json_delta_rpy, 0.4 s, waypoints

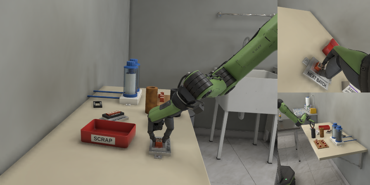R 444 -498 38, -18 -10 -98, 43 -90 2, 7, tips 16 31 124, 17 60 126, 7 45 63, -10 43 55. Base. Camera 1113 -181 376, -83 -50 -24, -52 85 4

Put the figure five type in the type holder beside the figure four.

{"arm": {"position": {"x": 0.6, "y": 0.1, "z": 0.1}, "rotation": {"roll": -0.1, "pitch": 0.0, "yaw": 0.0}, "grip": 0.06, "thumb": {"thumb_x": 0.4, "thumb_y": -1.1, "thumb_z": 0.0}, "index": {"index_x": -0.1, "index_y": 0.1, "index_z": 0.0}, "middle": {"middle_x": 0.0, "middle_y": 0.1, "middle_z": 0.0}, "ring": {"ring_x": 0.0, "ring_y": -0.8, "ring_z": 0.5}}}
